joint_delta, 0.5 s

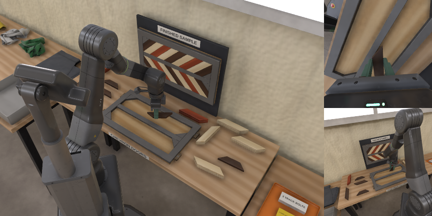R joints 46 34 99 1 47 -123, 311 -353 78, 0 1 -100, 97 -23 0, 30. Torso joints 478. Base. Camera -690 -170 1124, 70 -15 -70, -21 -98 -1

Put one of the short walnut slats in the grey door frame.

R637538453496511281490 B500500500
